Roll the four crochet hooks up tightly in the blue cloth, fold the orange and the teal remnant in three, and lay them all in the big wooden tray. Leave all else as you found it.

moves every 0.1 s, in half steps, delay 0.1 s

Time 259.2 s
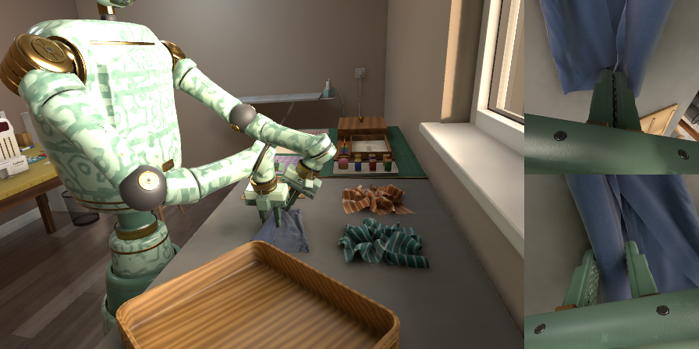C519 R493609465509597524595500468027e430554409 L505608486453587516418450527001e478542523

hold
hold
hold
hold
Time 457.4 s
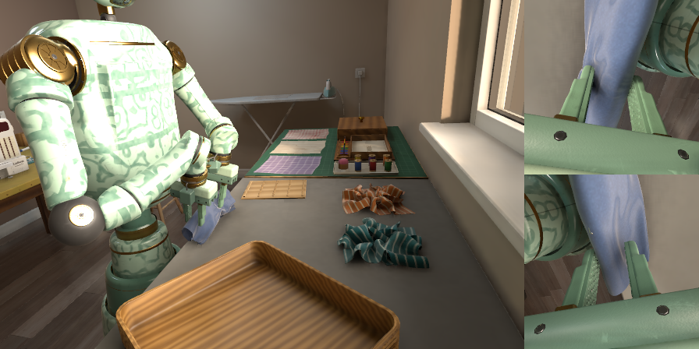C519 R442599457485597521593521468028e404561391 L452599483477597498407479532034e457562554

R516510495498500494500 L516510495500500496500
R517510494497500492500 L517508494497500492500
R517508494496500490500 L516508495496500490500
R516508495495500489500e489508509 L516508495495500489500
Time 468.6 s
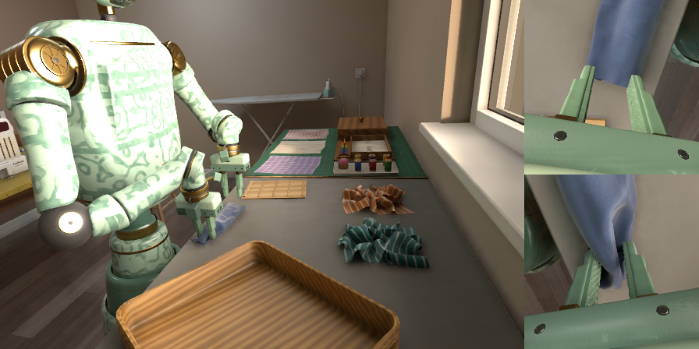C519 R449609454506599515595499468025e396564394 L466597495498600491405501532034e453560568

L514510529e492494524
L512516523500500500497e490496518
R500500500500500500497 L508516516e490496514
L506512510500500500497
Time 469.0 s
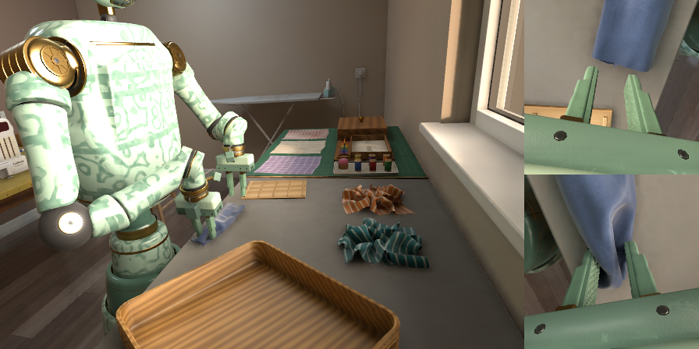C519 R449609454506599515595499468028e396564394 L469600501497600491405500532028e451558574

L503506508
L499502503500500500497
hold
L500500500500500500497
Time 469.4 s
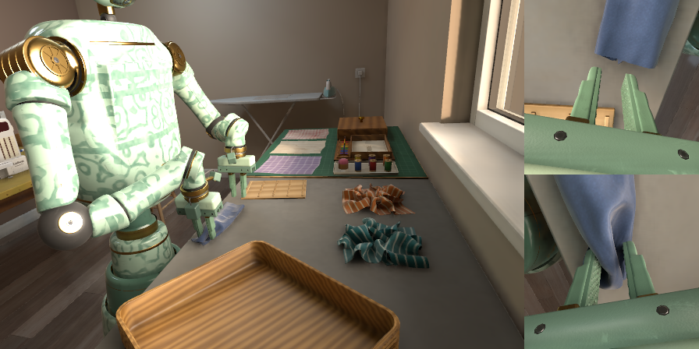C519 R449609454505599515595500468025e396564394 L470601502497600491405500532022e450558575

hold
L500498500500500500497
hold
hold
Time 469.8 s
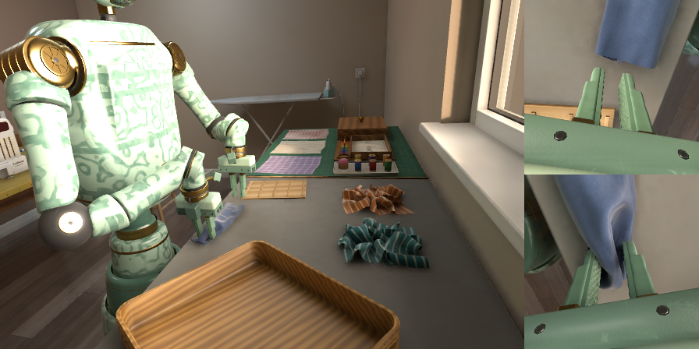C519 R449609454505599515595500468025e396564394 L470601502497600491405500532016e450558575

hold
R500498500500500500505
hold
hold
hold
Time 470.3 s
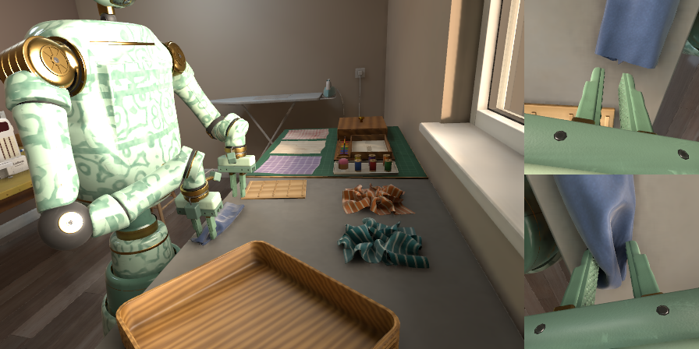C519 R449609454505599515595500468030e396564394 L470601502497600491405500532016e450558575

R500498500500500500503
hold
R499494498
R499488498 L498502501498500501500
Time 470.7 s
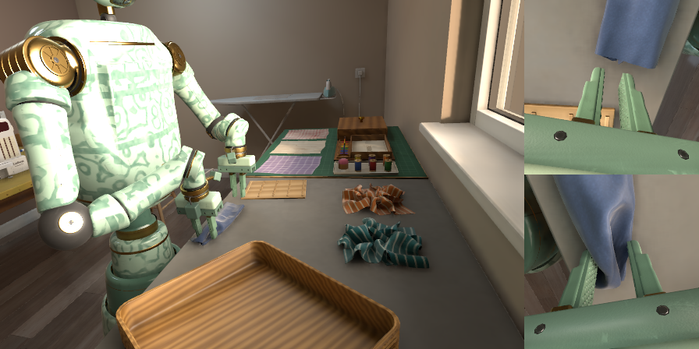C519 R449609454505599515595500468033e396564394 L470601502497600491405500532016e450558575

R500482500 L498504501497502502500
R498478501 L499506503494500502500
R499476503500500500509 L499506503492500503503
R501478502 L497506502490500504500
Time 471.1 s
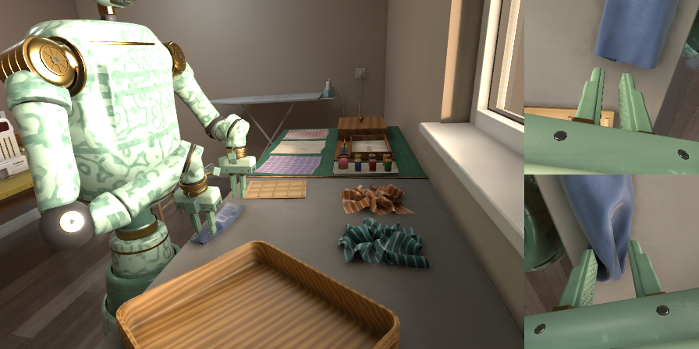C519 R449605454506599515595499468034e397564394 L470602502496599488405500532016e449558577

R503482505498500501508 L498506504490500504500
R506484513 L498506504492500503500
R508486521498500501509 L496508505492500503500
R509488525497500502500 L498506504492500503500
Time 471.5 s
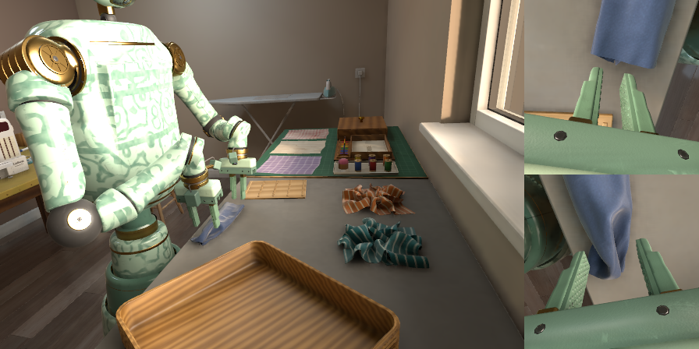C519 R450601456505599514595500468059e400564395 L469604503493598482405500532019e447557580

R510490527496500500509 L497506502492500503500
R511492529 L497506502492500503500
R512494526498500501504 L496506500492500503500
R509496525 L497506499494500502500
